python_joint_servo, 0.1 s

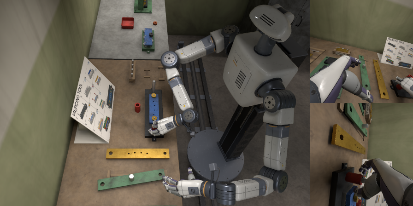R joints 71 5 -107 95 17 -99 57, 530 8 79, 34 -63 -70, 89 45 2, 51, tips 15 14 124, 24 79 125, 6 79 125, -10 41 66, -20 39 64. L joints 12 44 13 100 82 -72 24, 544 342 227, 7 -77 -64, -100 -9 0, 96, tips 15 12 123, 21 -106 124, 4 -106 125, -13 -107 122, -28 -104 102. Torso joints 734. Base. Camera 788 676 1219, -21 -58 -79, -96 28 4
right.servo_j([1.243, 0.079, -1.870, 1.657, 0.302, -1.725, 0.997])
right.gripper.move(0.051)
right.move_thumb(0.015, 0.014, 0.124)
right.move_index(0.024, 0.079, 0.125)
right.move_middle(0.006, 0.079, 0.125)
right.move_ring(-0.010, 0.041, 0.066)
right.move_little(-0.020, 0.039, 0.064)
left.servo_j([0.209, 0.761, 0.235, 1.748, 1.434, -1.262, 0.420])
left.gripper.move(0.096)
left.move_thumb(0.015, 0.012, 0.123)
left.move_index(0.021, -0.106, 0.124)
left.move_middle(0.004, -0.106, 0.125)
left.move_ring(-0.013, -0.107, 0.122)
left.move_little(-0.028, -0.104, 0.102)
torso.move(0.734)
base.move(0.000, 0.000, 0.000)

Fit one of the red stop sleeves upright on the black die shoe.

right.servo_j([1.278, 0.066, -1.822, 1.698, 0.345, -1.776, 0.978])
right.move_thumb(0.015, 0.014, 0.125)
right.move_middle(0.006, 0.080, 0.124)
right.move_ring(-0.010, 0.040, 0.066)
right.move_little(-0.021, 0.039, 0.064)
left.servo_j([0.208, 0.761, 0.237, 1.747, 1.436, -1.263, 0.418])
